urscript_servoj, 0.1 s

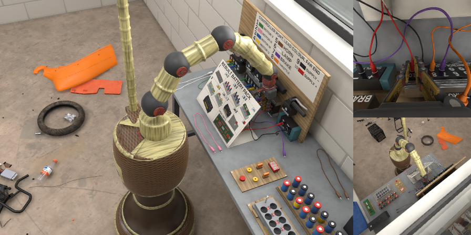R joints -1 29 29 79 0 33 1, 708 9 74, 15 0 -99, 0 100 0, 12. Torso joints 221. Base. Camera -315 -1125 1483, 26 64 -72, 93 -37 1
servoj([-0.0137, 0.5052, 0.5120, 1.3865, -0.0032, 0.5773, 0.0163])
rq_move(231)
set_torso([0.221])
set_base([0.000, 0.000, 0.0000])

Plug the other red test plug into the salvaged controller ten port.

servoj([-0.0112, 0.5033, 0.5130, 1.3883, 0.0092, 0.5747, 0.0045])
rq_move(202)
